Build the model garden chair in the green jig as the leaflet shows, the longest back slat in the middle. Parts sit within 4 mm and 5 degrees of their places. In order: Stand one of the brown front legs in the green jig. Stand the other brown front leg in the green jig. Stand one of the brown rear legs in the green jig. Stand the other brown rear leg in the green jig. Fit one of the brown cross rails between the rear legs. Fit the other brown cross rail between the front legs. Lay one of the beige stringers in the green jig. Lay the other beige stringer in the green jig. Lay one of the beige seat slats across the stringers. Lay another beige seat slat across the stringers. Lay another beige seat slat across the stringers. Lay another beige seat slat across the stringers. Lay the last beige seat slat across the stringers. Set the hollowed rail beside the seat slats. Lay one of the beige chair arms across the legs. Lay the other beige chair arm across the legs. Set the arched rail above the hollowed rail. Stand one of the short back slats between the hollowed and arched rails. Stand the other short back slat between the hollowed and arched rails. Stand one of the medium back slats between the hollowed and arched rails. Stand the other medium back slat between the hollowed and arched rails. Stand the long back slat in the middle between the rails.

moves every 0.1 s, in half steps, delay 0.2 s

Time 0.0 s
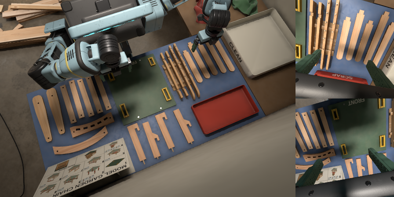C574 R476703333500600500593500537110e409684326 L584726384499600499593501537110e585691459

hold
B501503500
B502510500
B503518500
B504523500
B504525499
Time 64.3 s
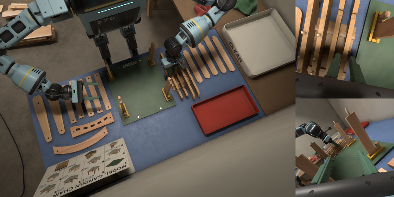C574 R448743328599510506502539408060e339696359 L548766364510597476407500462023e601690421

L501526498
L499518502
hold
hold
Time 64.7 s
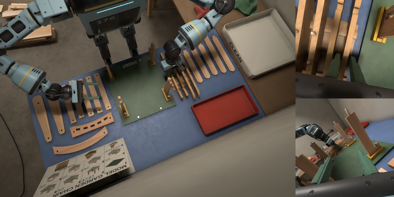C574 R448743328599510506502539408060e339696359 L548773364510597476407500462023e600692420

L501498498498502499477
hold
L500500500500500500500
hold
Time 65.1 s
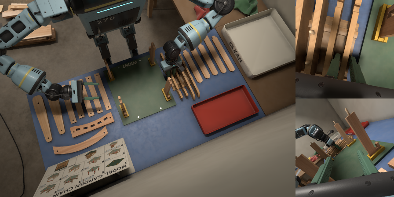C574 R448743328599510506502539408060e339696359 L547774364510597476407500463023e600693420

L500498500
L500480500
L502460501
L503446499
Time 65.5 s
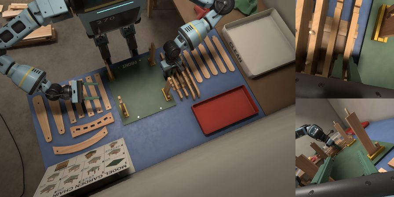C574 R448743328599510506502539408060e339696359 L547773364510597476407500463011e600693420

L504436495e506462507
L510420487e506452507
L516408476e505452509
L520404472502494501500e500454504
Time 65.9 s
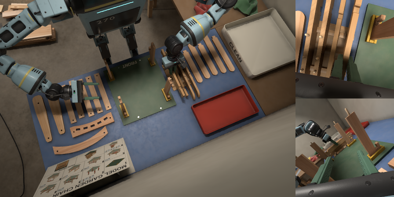C574 R448743328599510506502539408060e339696359 L548760363510596476407500463011e601687422

L518410471502488501500e498456499
L514430476501486503500
L509452482503484503500
L505474489502488501500
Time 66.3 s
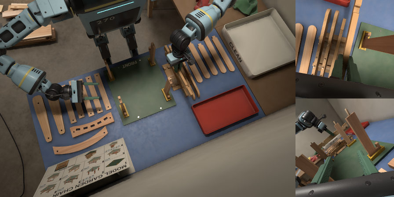C574 R448743328599510506502539408060e339696359 L552740357511597477409500458011e601677423

L502492496
hold
hold
L505480489500488500500
L507458477501474503500
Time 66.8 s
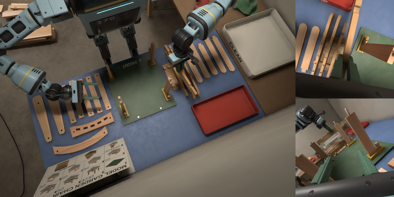C574 R448743328599510506502539408060e339696359 L553735355511597479412500452011e601674422

L507434462503460503500
L507422451505448504500e470458453
L496422436503442503500e458452439
L484434424502440501500
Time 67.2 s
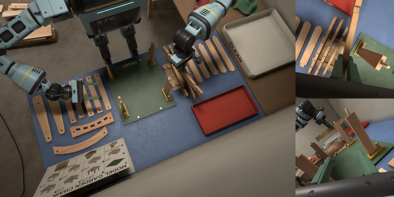C574 R449743329599510506502539408060e339696359 L554727351513598482423499436011e598670418

L465460416504440500500
R500500500 L449486414503440499500
L438518418500440496500
L435538428500440496500
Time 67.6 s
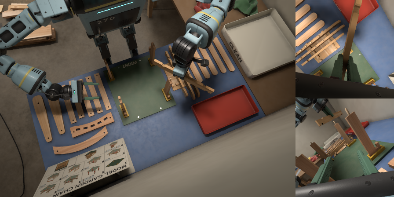C574 R449743329599510506502539408060e339696359 L551713335517598493459501409011e586662401

L431554441498440495500
L429564451499442493500
L430574465499448493500
L431582478499456493500
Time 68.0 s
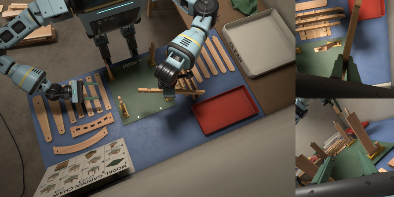C574 R449743329599510506502539408060e339696359 L536719319521598503504502400011e565665383

L437588491498474495500
L441592502498490499500
L451592510
L459590516500500500500
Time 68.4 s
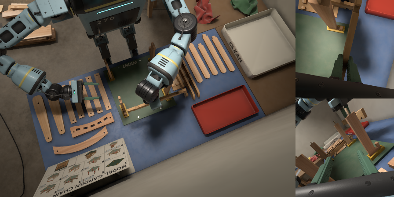C574 R448743329599510506502539408060e339696359 L520737314524597511536501407011e548675373

L472574516
L487552512
L495526507
hold
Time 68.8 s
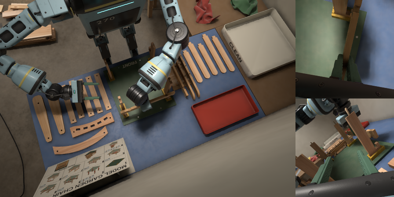C574 R449743329599510506502539408060e339696359 L512754317524597511537501407011e543686372

L500500500
hold
hold
L497502507e502494501
L495506513502498501500e504494502
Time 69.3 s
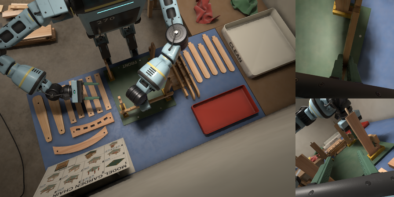C574 R448743329599510506502539408060e339696359 L511760318524597511537501407011e543688372

L498510510
L500516504
L500516500
L498518499
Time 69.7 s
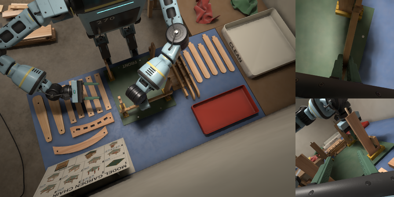C574 R448743329599510506502539408060e339696359 L510761320523597512538502408011e543687372

L500518500
L500518500
L500518500
L500516500
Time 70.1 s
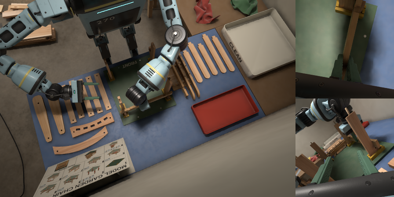C574 R448743329599510506502539408060e339696359 L510765320523597512538502408011e542690372

L500508500
L500502500
hold
hold
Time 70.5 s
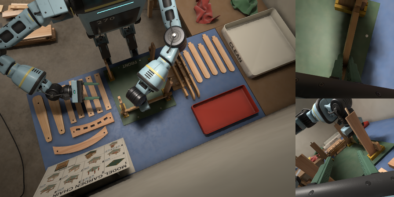C574 R448743329599510506502539408060e339696359 L510768320523597512538502408011e542691372

L500502500500500500514
L500502500500500500511
hold
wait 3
L498488499
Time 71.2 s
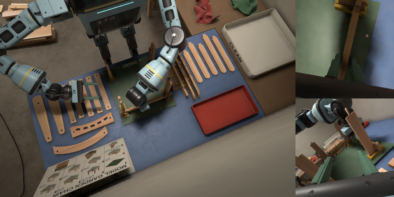C574 R448743329599510506502539408060e339696359 L510768320523596512538502408022e542692372

L493468497
L489452495
L488444497500502500500
L500440511501512503500
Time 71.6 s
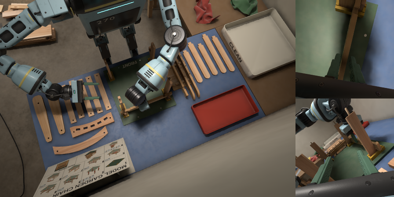C574 R449743329599510506502539408060e339696359 L509764319523597512538502408022e542690372

L517436533503526508500
L534444553504540510500
L546460567505552513500
L552478573507560514503
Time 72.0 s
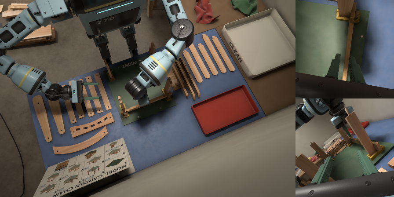C574 R448743328599510506502539408060e339696359 L511750324521597509525504403022e548682373

L553492576507562514500
L555502577505562513500
L557512577504562512500
L558518576504560510500
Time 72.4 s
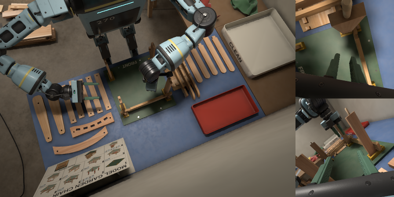C574 R448743329599510506502539408060e339696359 L522746340515599505479508402025e570676384

L557522573504560510500
L557522573504562510500
L558524574503562508500e561506588
L559526572503558508500e552506588
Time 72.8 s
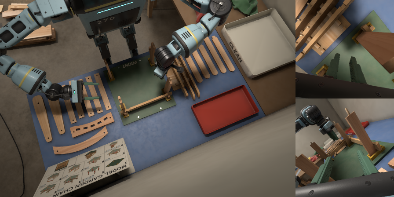C574 R448743329599510506502539408060e339696359 L535750356507600501437506423025e588678400

L559528567503554508500e546512593
L552530558501542507500e534512581
L537532541501524503500e522514557
L521526524500510500500
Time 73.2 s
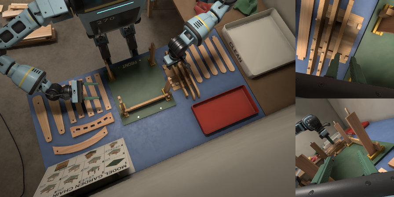C574 R449743329599510506502539408060e339696359 L548755371502600500410502456025e600681420

hold
L502502501
hold
L500500500
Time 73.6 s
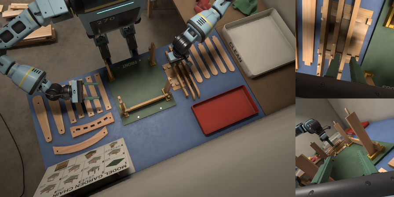C574 R448743329599510506502539408060e339696359 L552760376501600500407501463025e604683428

L500508500
L499524497
L499536497
L500536500
L502532501
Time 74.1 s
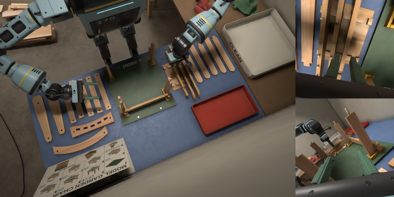C574 R448743329599510506502539408060e339696359 L552762375501600500407501463025e603684428

L500530500
L500530500
L500530500
L500522500
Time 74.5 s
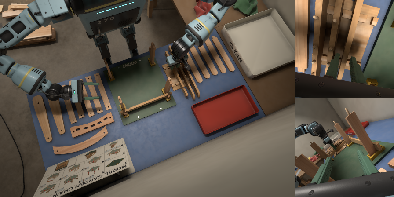C574 R449743329599510506502539408060e339696359 L552770375501600500407501463025e603688426

L500510500
hold
hold
L500500500500500500475
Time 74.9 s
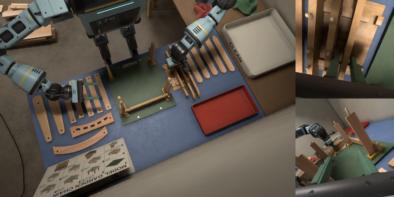C574 R449743329599510506502539408060e339696359 L552774375501600500407501463025e602690426

hold
hold
hold
L500496500e500492500
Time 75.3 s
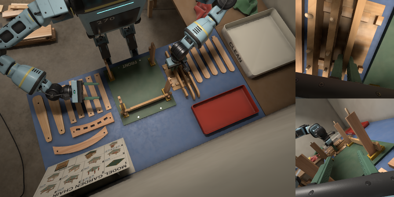C574 R448743329599510506502539408060e339696359 L552774375501600500407501463011e602690426

L500480500e503484503
L500462500e505480509
L501448503e507474514
L501434503
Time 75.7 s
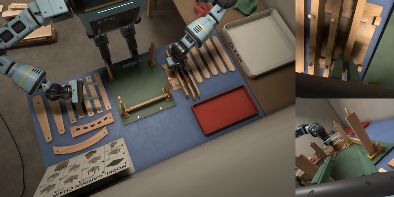C574 R449743329599510506502539408060e339696359 L552771375501600500407501463011e602689426

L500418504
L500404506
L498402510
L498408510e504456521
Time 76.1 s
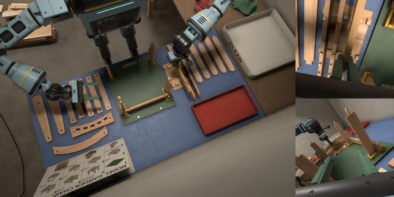C574 R449743329599510506502539408060e339696359 L552755376501600500407501463011e604682429

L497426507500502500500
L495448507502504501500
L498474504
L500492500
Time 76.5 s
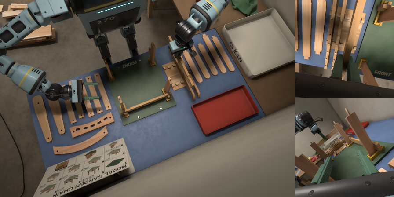C574 R448743329599510506502539408060e339696359 L552737378501600500407501464011e604674434

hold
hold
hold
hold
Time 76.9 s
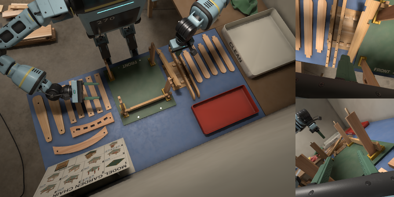C574 R449743329599510506502539408060e339696359 L552735379501600501406501465000e604673434

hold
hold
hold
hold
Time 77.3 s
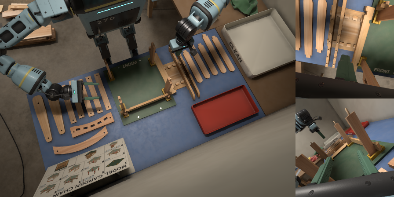C574 R449743329599510506502539408060e339696359 L552735378501600501406501465000e604673434

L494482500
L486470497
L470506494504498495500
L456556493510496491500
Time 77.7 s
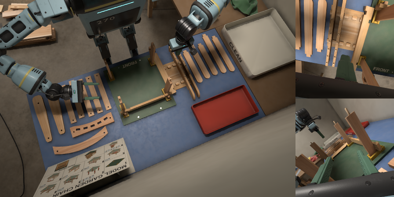C574 R449743329599510506502539408060e339696359 L551732378501600500406501465000e604672434

L449586492513496488500e468522405
L447598491513496488540e456530397
L447600493514496486540
L451596493513496488540
